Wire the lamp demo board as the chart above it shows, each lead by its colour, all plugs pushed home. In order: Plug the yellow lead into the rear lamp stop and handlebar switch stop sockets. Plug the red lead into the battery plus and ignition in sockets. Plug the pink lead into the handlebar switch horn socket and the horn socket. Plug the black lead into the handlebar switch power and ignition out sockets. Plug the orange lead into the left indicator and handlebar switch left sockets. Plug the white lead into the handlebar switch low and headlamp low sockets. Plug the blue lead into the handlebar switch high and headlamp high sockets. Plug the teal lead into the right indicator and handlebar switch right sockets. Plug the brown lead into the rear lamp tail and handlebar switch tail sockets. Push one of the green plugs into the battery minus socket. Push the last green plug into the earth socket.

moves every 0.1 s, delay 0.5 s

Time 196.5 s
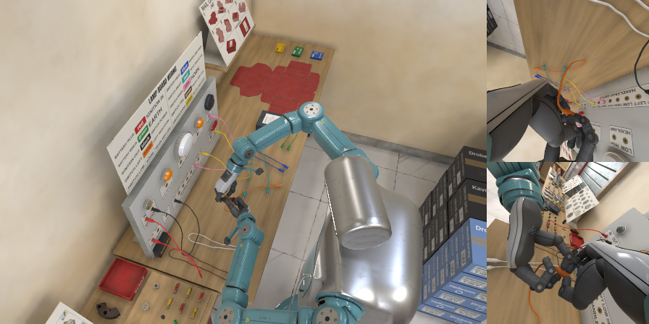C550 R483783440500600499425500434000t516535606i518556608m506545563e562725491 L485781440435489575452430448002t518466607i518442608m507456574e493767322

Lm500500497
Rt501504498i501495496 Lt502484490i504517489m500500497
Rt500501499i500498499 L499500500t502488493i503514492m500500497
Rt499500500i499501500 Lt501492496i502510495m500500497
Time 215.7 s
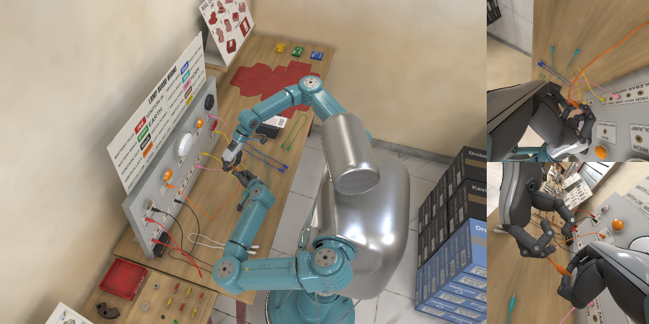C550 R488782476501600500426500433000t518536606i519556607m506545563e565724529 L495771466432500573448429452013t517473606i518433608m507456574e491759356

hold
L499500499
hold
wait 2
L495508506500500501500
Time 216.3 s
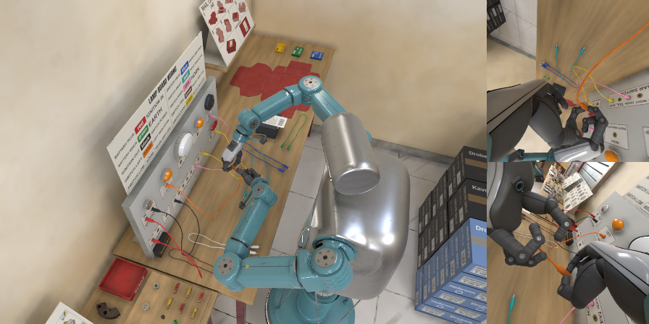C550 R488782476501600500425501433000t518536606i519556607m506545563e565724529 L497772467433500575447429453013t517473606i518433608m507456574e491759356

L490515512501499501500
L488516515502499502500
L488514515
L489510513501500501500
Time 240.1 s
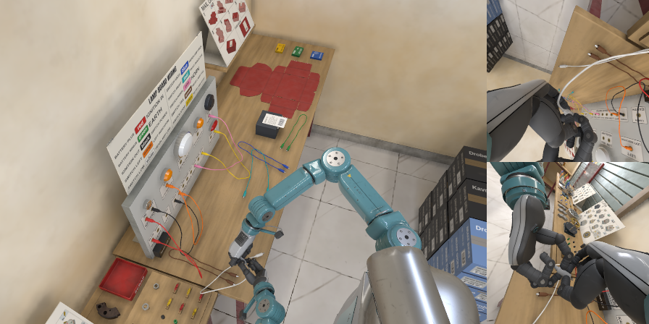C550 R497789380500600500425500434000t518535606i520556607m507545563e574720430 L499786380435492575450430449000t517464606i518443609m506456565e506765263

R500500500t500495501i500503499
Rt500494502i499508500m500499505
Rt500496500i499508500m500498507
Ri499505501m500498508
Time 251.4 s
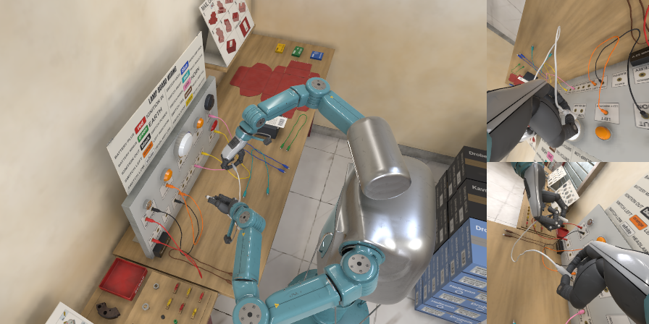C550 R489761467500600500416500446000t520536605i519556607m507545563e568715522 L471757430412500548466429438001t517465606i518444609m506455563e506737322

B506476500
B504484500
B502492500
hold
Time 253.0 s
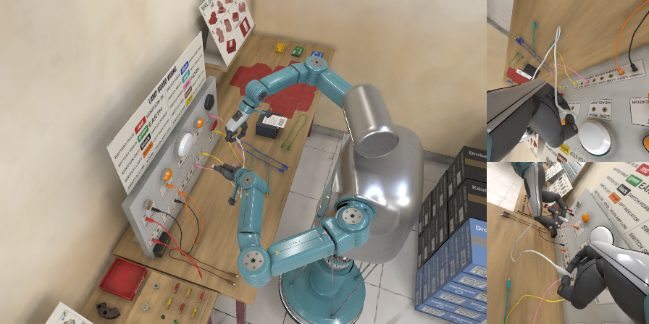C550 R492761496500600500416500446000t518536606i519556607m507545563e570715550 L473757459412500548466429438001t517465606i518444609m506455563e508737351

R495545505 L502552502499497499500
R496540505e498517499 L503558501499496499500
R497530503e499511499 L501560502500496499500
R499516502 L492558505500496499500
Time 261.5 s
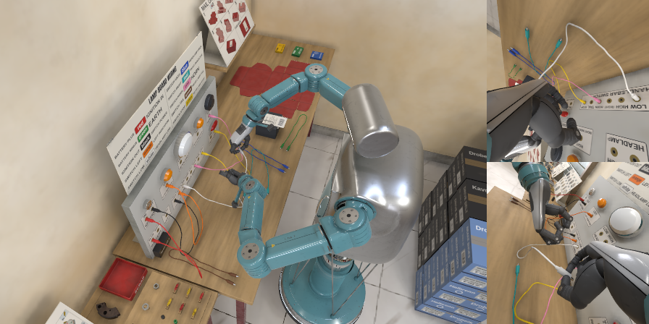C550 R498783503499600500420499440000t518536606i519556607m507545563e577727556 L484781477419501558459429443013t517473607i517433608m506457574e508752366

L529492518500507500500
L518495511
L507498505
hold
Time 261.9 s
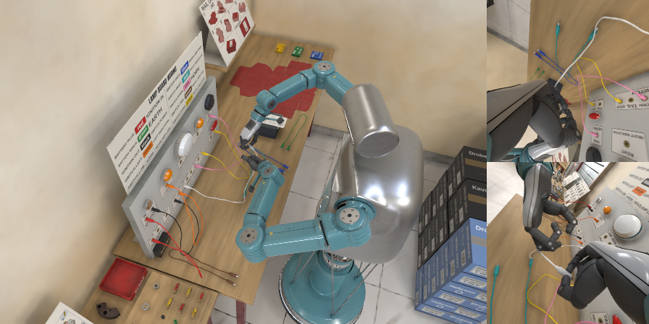C550 R505783506499600500425499434000t518536606i519556607m507545563e584727559 L506775491429500570450429450013t517473607i517433608m506457574e507752379

hold
L500500500
hold
hold
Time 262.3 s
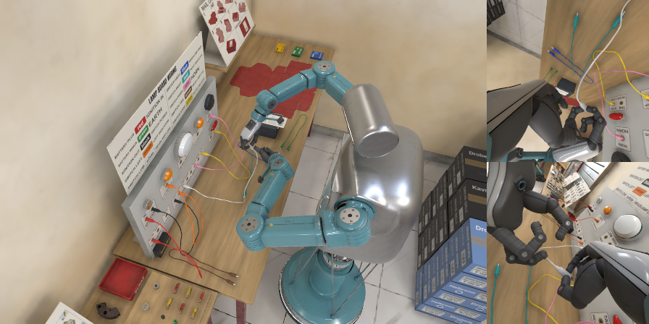C550 R505783506499600500425500434000t518536606i519556607m507545563e584727559 L515772497433500575447429453013t517473607i517433608m506457574e507751386

L500499501
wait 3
L495509505502501502500
L490517511505501504500
L488519514506500505500
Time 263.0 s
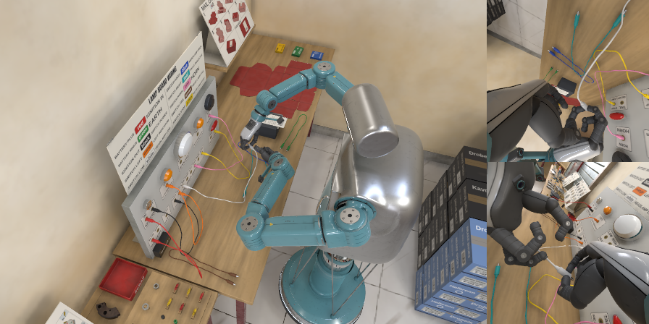C550 R505783506499600500425500434000t518536606i519556607m507545563e584727559 L515772497434500575447429453013t517473607i517433608m506457574e507751386

Ri503486489 L487517515506500506500
L489511513
L492505510
L495501506
hold
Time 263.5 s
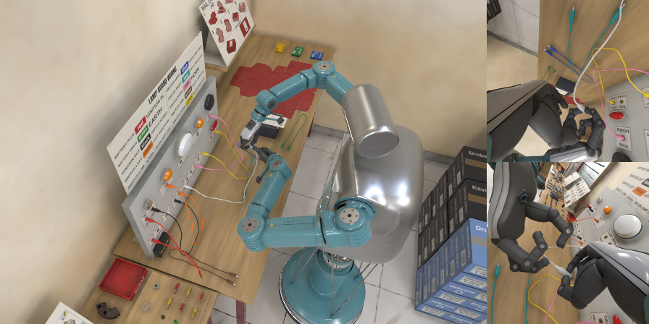C550 R505783506499600500425500434000t518536606i519556607m507545563e584727559 L512776500434495575449430450013t517473607i517433608m506457574e510757387

hold
hold
Lt501495500i501505500
hold
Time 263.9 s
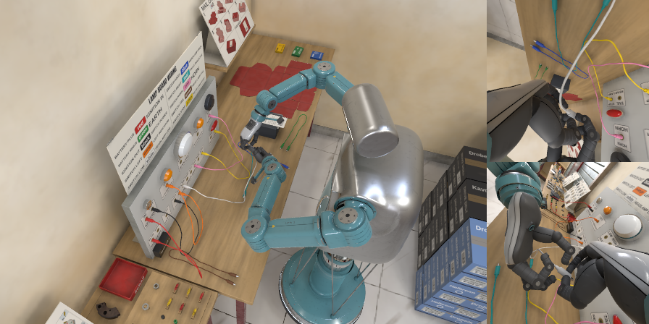C550 R505783506499600500425500434000t518536606i519556607m507545563e584727559 L508780505434488575452430447013t517473607i517433608m506457574e512759389

Li501505500
Lt500498500i500505500
Li500505500
Lt500498500i500505500
Lt500497500i501505500
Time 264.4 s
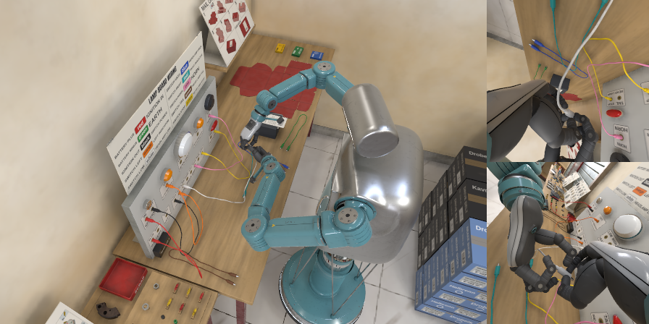C550 R505783506499600500425500434000t518536606i519556607m507545563e584727559 L508780506435489575452430447010t517471607i518435608m506457574e512759389

Lt500496500i501505500
Lt500498498i500503498
L499500500t501490494i502510493m500500498
Lt502484489i503515488m500500497
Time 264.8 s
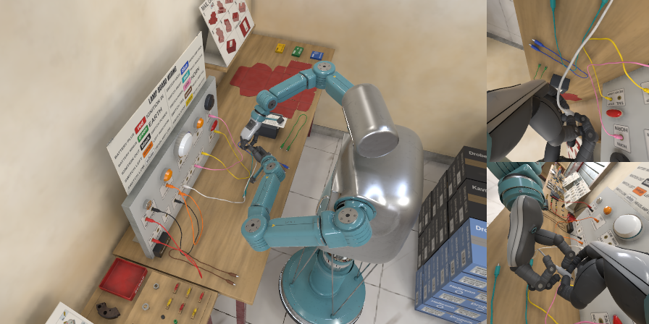C550 R505783506499600500425500434000t518536606i519556607m507545563e584727559 L508780506435489575452430447004t518468607i518441608m506457574e512759389

Lt503482489i504516488m500500497
Lt503481489i504518488m500500497
Lm500500497
Lm500500497
L500500500501500500500i504519487m500500497
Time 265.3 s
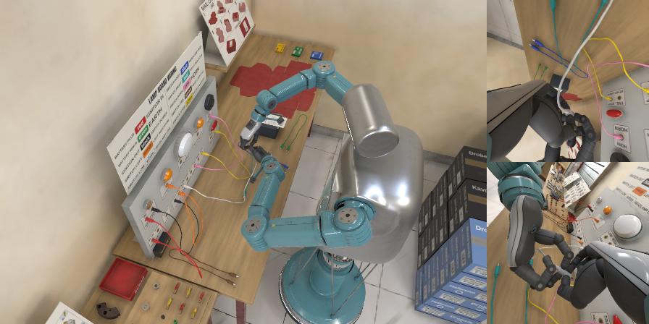C550 R505783506499600500425500434000t518536606i519556607m507545563e584727559 L507780506435489575452430447000t518465606i519444608m506457573e512759389

hold
Lm500500497
Rt501506498i502492495
Rt500500499i500499500
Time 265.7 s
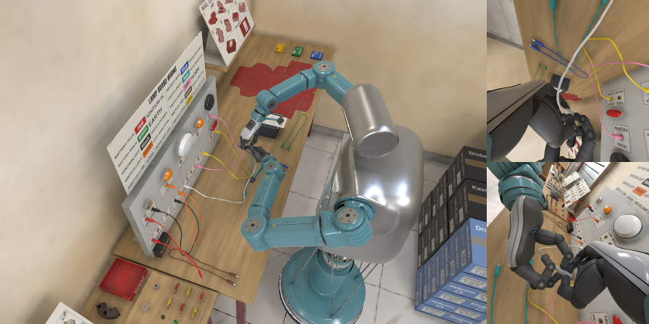C550 R505783506499600500425500434000t518536606i519556607m507545563e584727559 L507780506435489575452429448000t518465606i518444608m506457569e512759389

Rt500499500i500501500 Lm500499498
Rt500498500i499501500
Rt500498500i500502499
Rt500497501i500502499
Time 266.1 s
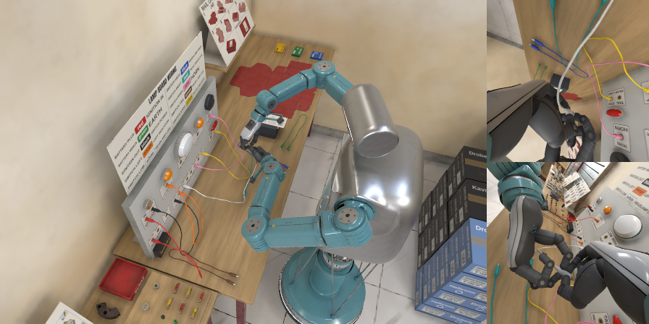C550 R505783506499600500425500434000t518536606i519556607m507545563e584727559 L508780506435488575452430447000t518465606i519444608m506457565e512760389

Rt499493501i499508500m500499504
Rt500495500i499509500m500498507
R500499500t499497500i499505501m500498507
Ri500501500m500500506
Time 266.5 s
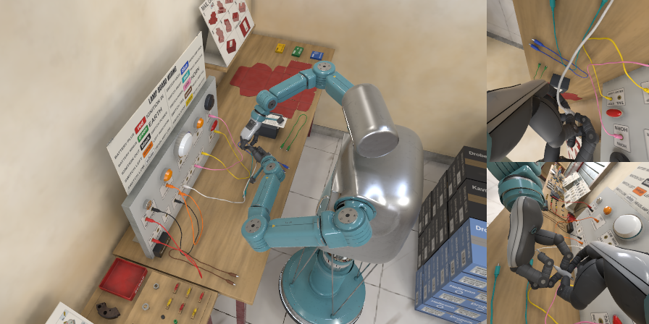C550 R505783506499600500425500434003t518534606i518559608m507545563e584727559 L507780506435488575452430447000t518465606i519444608m506456563e512760389

Rm500501505
hold
R500493500
R500482500
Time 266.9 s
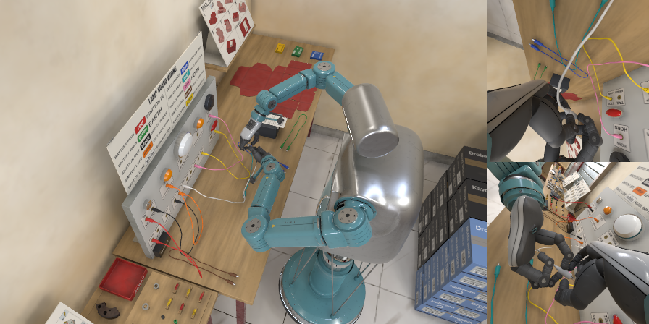C550 R505783506499600500425500434012t518528606i517567607m507543569e584727559 L507780506435488575452430447000t518465606i519444608m506456563e512760389

R497474499500504500500
R490470498500511499500e494483497
R482477496500520499500e488480493 L494499495499499500500
R475490495500530499500e483485490 L485497485499496499500
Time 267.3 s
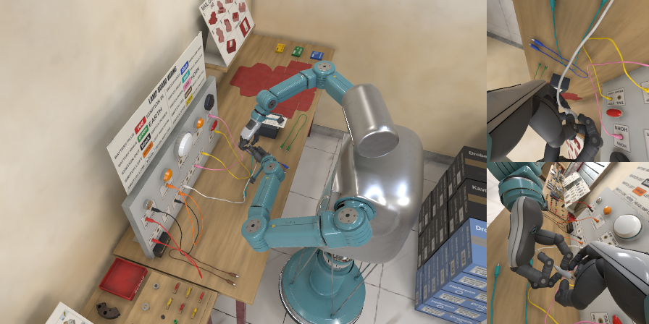C550 R505781506499600500425500434012t517528607i518566607m507544574e584726559 L507780506435488575452430447000t518465606i519444608m506456563e512760389

R473499494500534500500 L474494474499493499500
R476504495500531500500 L465493465498489498500
R482503496500522501500 L460491459497487497500
R492502498500511501500 L458491457497486496500e492482468
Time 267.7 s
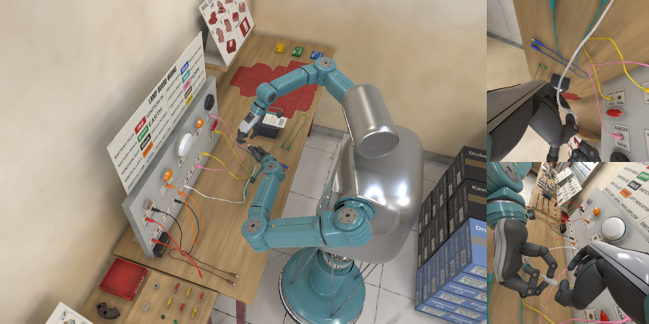C550 R501770505500600500415500447012t517528607i518566607m507544574e581720558 L507780505434488574453430447000t518465606i519444608m506456563e511759389

L456490457497486496500
L455491458498486496500
L451492466498485496500
L446494479498485496500
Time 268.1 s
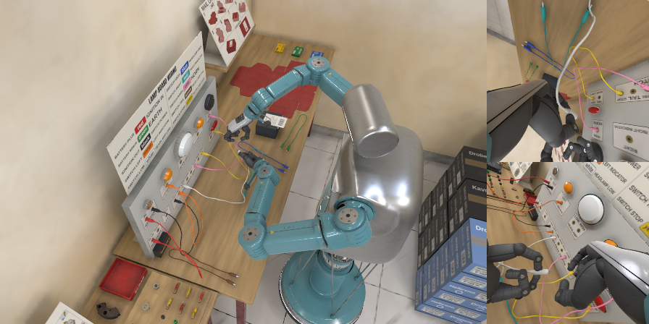C550 R491771503501600500401501487012t517528607i518566607m507544574e572718552 L492777490424493564458429443000t518465606i519444608m506456563e508755377

L445496495498488497500
R500501501 L448498508499492498500
L456499513500495499500
L468499512
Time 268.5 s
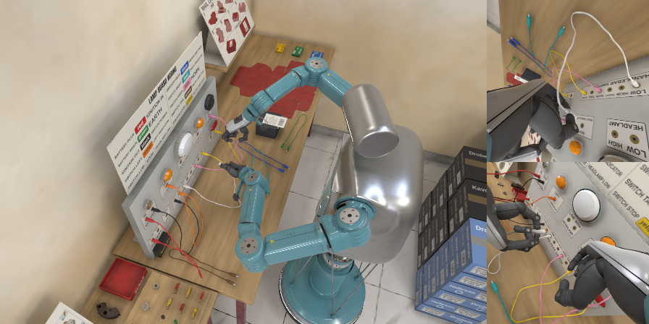C550 R491771503500600500400500490012t517528607i518566607m507544574e572718552 L472774472412500547467430437000t518465606i519444608m506456563e507748366

L481500508
L492500504
hold
hold
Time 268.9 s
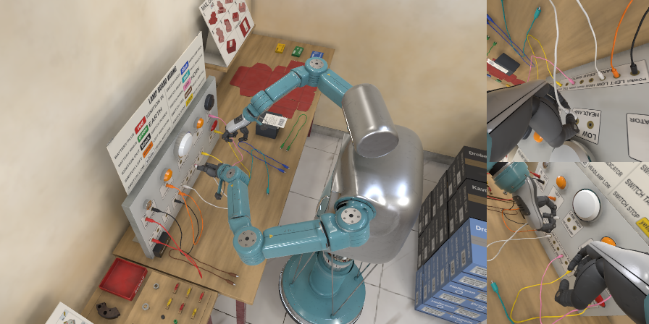C550 R491771503500600500400500490012t517528607i518566607m507544574e572718552 L450773473406503535473430434000t518465606i519444608m506456563e504743373

hold
hold
hold
L500501500
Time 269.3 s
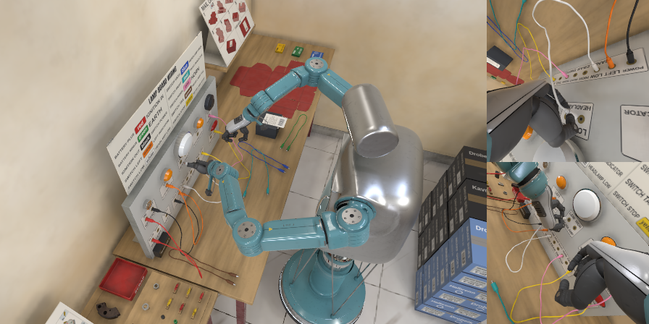C550 R491771503500600500401500490012t517528607i518566607m507544574e572718552 L445772475406503534473430434000t518465606i519444608m506456563e504742377

hold
Lt502482490i504519486m500499500
hold
hold
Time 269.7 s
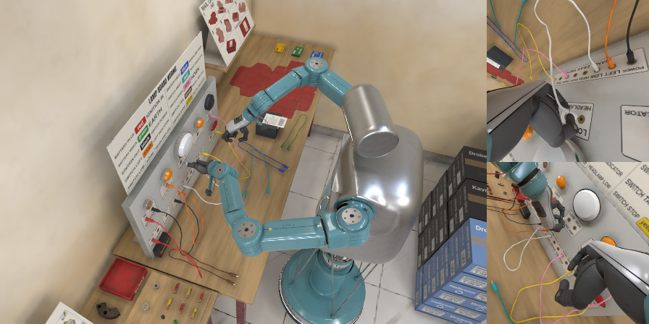C550 R491771503500600500401500490012t517528607i518566607m507544574e572718552 L445772475406503534473430434000t518465606i519444608m506456563e504742377

hold
hold
hold
L497500501499500498500
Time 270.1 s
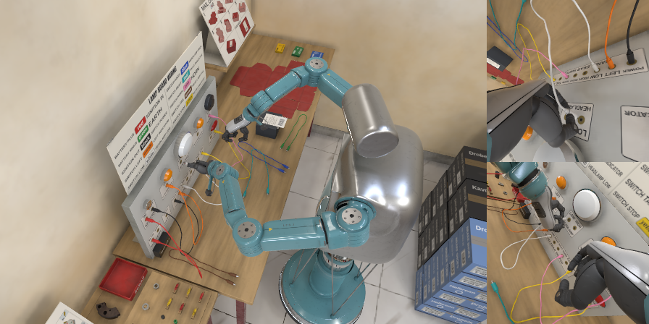C550 R491771503500600500401500490012t517528607i518566607m507544574e572718552 L445773475406503534473430434001t518465606i519444608m506455563e504742377

L494500503498500497500
L494500503499500497500
L495499502
L495500501
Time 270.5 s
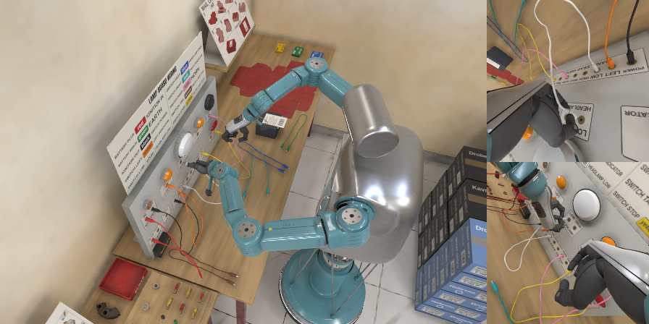C550 R491771503500600500401500490012t517528607i518566607m507544574e572718552 L445773475406503534473430434001t518465606i519444608m506455563e504742377

L495500502
L496500502
L496500501
L495500501
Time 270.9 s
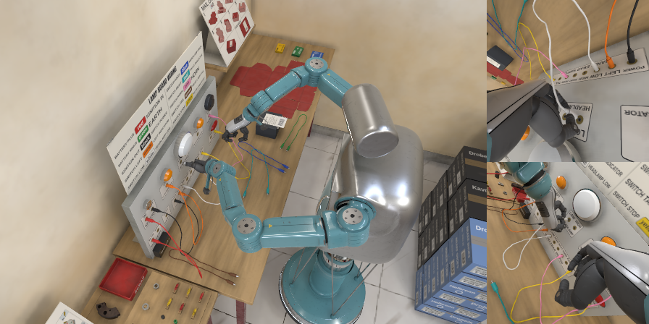C550 R491771503500600500401500490012t517528607i518566607m507544574e572718552 L442773476406507534471430435001t518465606i519444608m506455563e504740379

L494500501
L493501501
L492501501
L491500501
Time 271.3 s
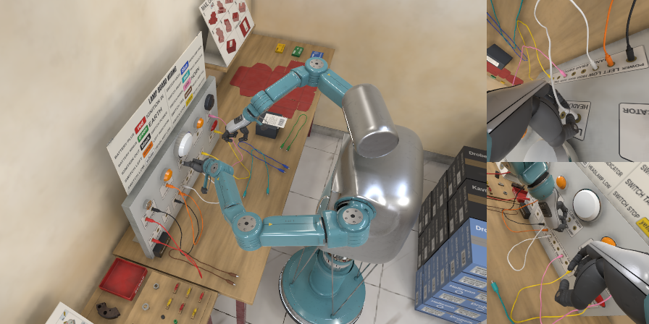C550 R491771503500600500401500490012t517528607i518566607m507544574e572718552 L441773476406507534471430435001t518465606i519444608m506455563e504739380

L490500502
L489500502
L489501501
L491501501
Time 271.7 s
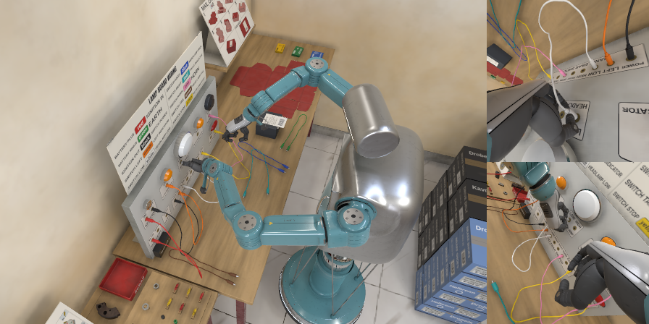C550 R491771503500600500401500490012t517528607i518566607m507544574e572718552 L440773477406507534471430435001t518465606i519444608m506455563e504739381

hold
hold
L492501500t502481489i504518488
hold
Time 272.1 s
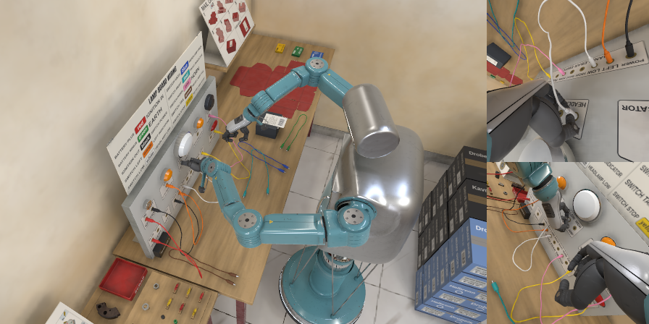C550 R491771503500600500401500490012t517528607i518566607m507544574e572718552 L438773477406507535470430435001t518466606i519444608m506455563e503738382

hold
L495501500
L498501500
L500501500
L501501500
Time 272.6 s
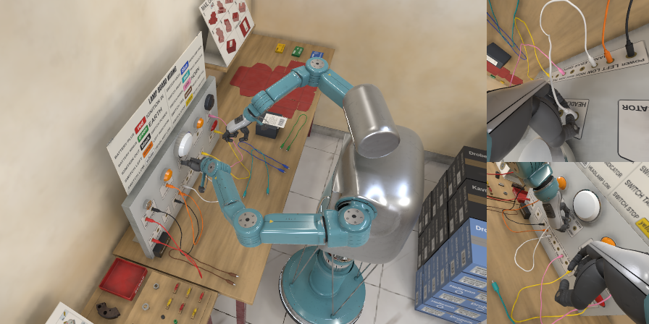C550 R491771503500600500401500490012t517528607i518566607m507544574e572718552 L438773477406507535470430435001t518466606i519444607m506455563e504738383

hold
hold
R501504511500501500500 L501500500t501485491i503514491
R501509524500502500500 Lt500495497i501505497
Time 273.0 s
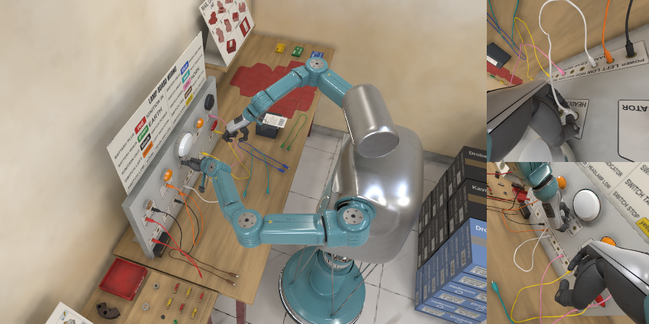C550 R491771503500600500401500490012t517528607i518566607m507544574e572718552 L439773477406507534471430435001t518466606i519444608m506455563e503739382

R502514536500503500500 L502500500t500501500i500499500
R502517542500503500500e517506511 L504499500t500502500
R502520541500503500500 L513496500t500502500i500498500
R501520537500503500500 L524493498t500503500i500498499
R501518529500503500500 L534492489t500506501i499493500m500501502
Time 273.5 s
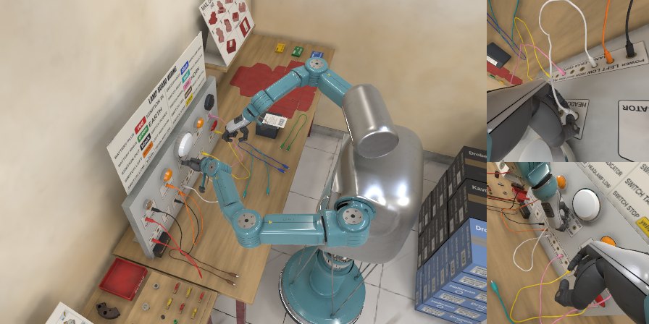C550 R491772506500600500400500491012t517528607i518566607m507544574e574719554 L439773477406507534471430435001t518466606i519444608m506455563e503739382

R501514519 L539493480500500499500t500506501i499491500m500501505
R500508510501502500500 L534500465499500496500t500503500m500500506
R500503503 L526507453499500493500m500500506
R500500499500500500500 L520511447499501491500m500500506e509491449
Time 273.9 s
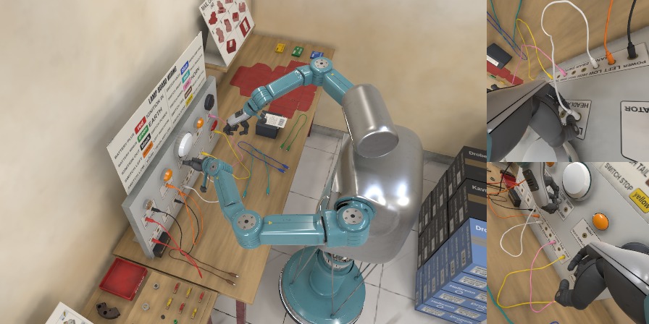C550 R492780523500600500400500495012t517528607i518566607m507544574e581723558 L443772477406507534471430435004t518468607i519443608m506455563e503739379

L517513445498502491500m500501505e513489448
L516513446497502491500
L516513446496502490500
L515511451496502490500
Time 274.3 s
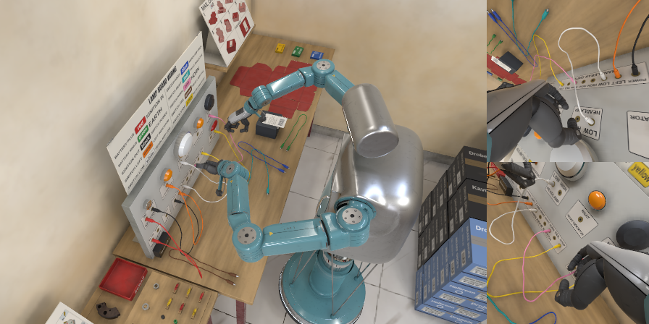C550 R492785531500600500400500499012t517528607i518566607m507544574e583725559 L458771466407511534468430436014t518474607i518434608m506456568e505740363

L513510457495502491500
L510508467496501493500
L507506476497501495500
L503503487498500497500
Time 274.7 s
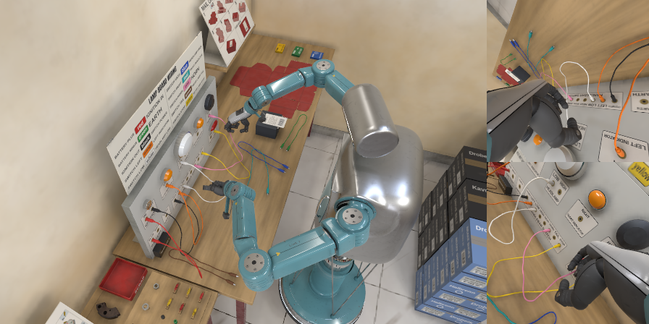C550 R492785530500600500400500498012t517528607i518566607m507544574e583725559 L466776443410524536457433439013t518473607i518433608m506457574e512735341

hold
hold
hold
hold
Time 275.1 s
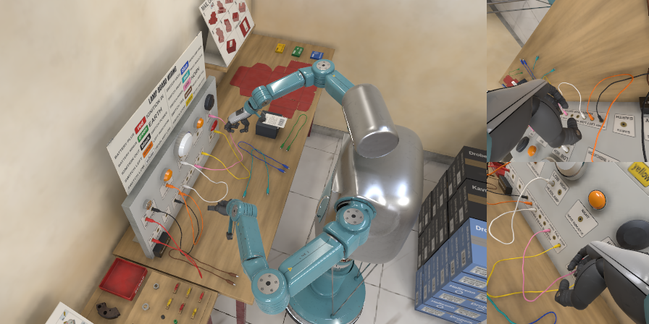C550 R492785530500600500400500498012t517528607i518566607m507544574e583725559 L472781426414536536449435444013t518473607i518433608m506457574e519731330

R500500500
L499500500
hold
hold
hold
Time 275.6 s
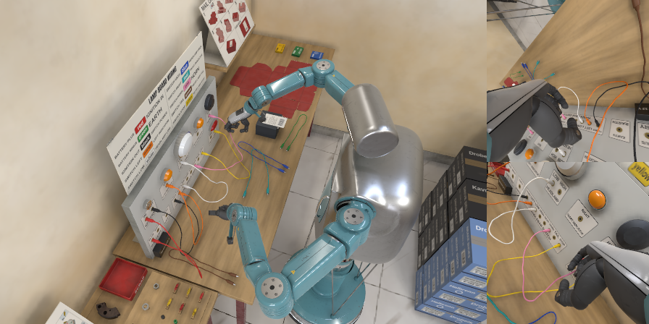C550 R492785530500600500400500498012t517528607i518566607m507544574e583725559 L472781424415539536447436445013t518473607i518433608m506457574e520731329

B501496500
B505485500
L500500501 B510470500
B514458500
B516453500
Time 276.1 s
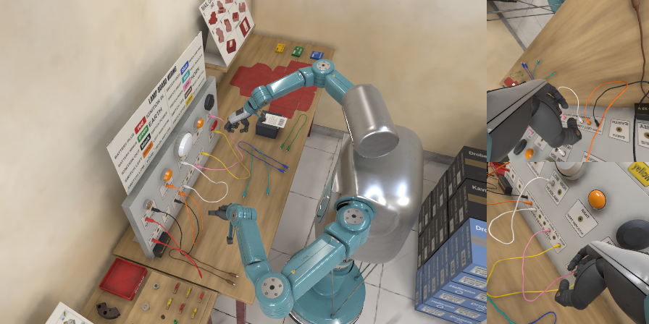C550 R492785530500600500400500498012t517528607i518566607m507544574e583725559 L472781424415539536447436445013t518473607i518433608m506457574e520731329

B515456500
B511467500
B506482500
hold
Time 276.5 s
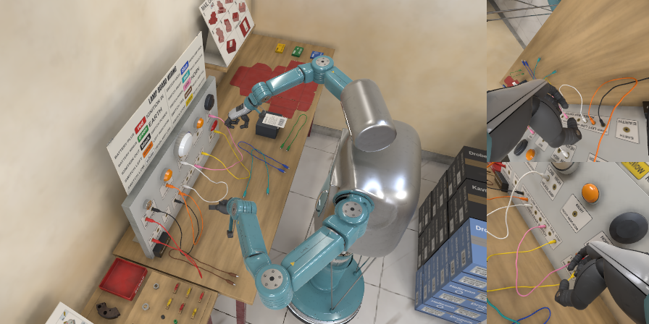C550 R492785543500600500400500498012t517528607i518566607m507544574e583725571 L472781437415538536447436444013t518473607i518433608m506457574e520731342

hold
L500500498
hold
hold
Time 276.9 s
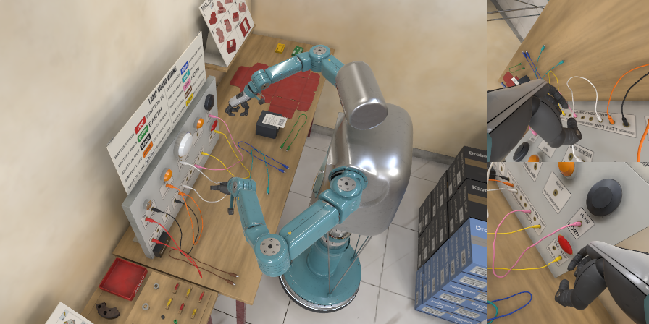C550 R492785560500600499400500498012t517528607i518566607m507544574e583725587 L472781454415539536447435445013t518473607i518433608m506457574e520731358

hold
hold
hold
hold
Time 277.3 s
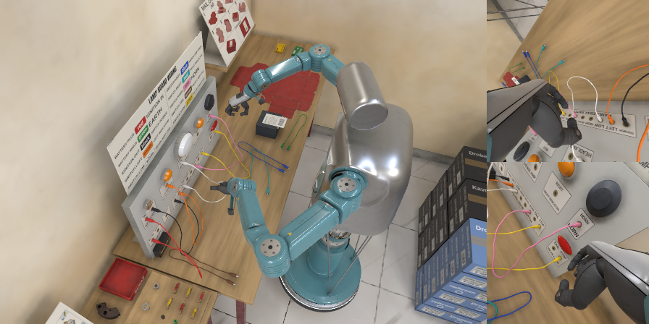C550 R492785558500600500400500498012t517528607i518566607m507544574e583725587 L472781452415539536447436445013t518473607i518433608m506457574e520731357

R500511499500499500500
R500522498500498500500t500504499i500496499m500500499
R500530499500497500500t500502500i500498500m499500500
R500533499500496500500t500504499i500497499
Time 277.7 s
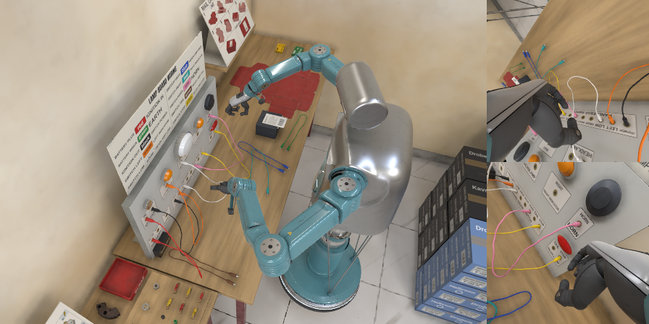C550 R492785558500600500400500498012t517528607i518566607m507544574e583725587 L472781452415539536447436445013t518473607i518433608m506457574e520731357

R500534498500496500500t501509497i501493497m500500498
R500534498500496500500t500500499i500499500m500500501
R500535498500495501500t501503499i501495499m500500499e494514495
R500535498500495501500t500495502i499503502m500500502e495512495
